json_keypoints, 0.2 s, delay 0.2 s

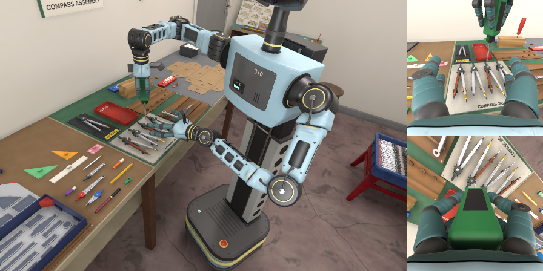R 365 -353 204, -1 1 -100, 41 91 0, 35, tips 19 -25 130, 19 26 131, -19 24 130, -19 -23 130. L 357 -184 151, 34 -92 -18, -94 -34 0, 112, tips 19 66 131, 19 -66 131, -19 -66 131, -19 66 131. Base. Camera 732 516 731, -51 -60 -62, -81 57 11
{"right": {"points": [366.6, -353.4, 323.8, 353.9, -377.6, 203.7, 376.5, -327.4, 203.8], "thumb": [19.1, -25.0, 129.9], "index": [18.6, 26.2, 130.6], "middle": [-18.6, 23.7, 130.3], "ring": [-18.6, -22.7, 130.1]}, "left": {"points": [316.1, -73.1, 172.1, 294.8, -206.6, 151.1, 418.5, -161.4, 150.7], "thumb": [18.6, 66.1, 131.1], "index": [18.6, -66.3, 131.0], "middle": [-18.6, -66.1, 131.0], "ring": [-18.6, 66.1, 131.0]}, "base": [0.0, 0.0, 0.000]}

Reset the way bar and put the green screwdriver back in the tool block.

{"right": {"points": [430.2, -268.1, 330.9, 430.6, -288.1, 210.9, 425.5, -248.0, 211.0], "thumb": [18.6, -0.2, 120.1], "index": [18.6, -12.0, 112.5], "middle": [-16.6, -12.0, 112.4], "ring": [-18.6, 12.1, 112.2]}, "left": {"points": [317.3, -74.3, 171.4, 296.0, -207.9, 150.4, 419.7, -162.6, 149.9], "index": [18.6, -66.1, 131.0]}, "base": [0.0, 0.1, 0.000]}
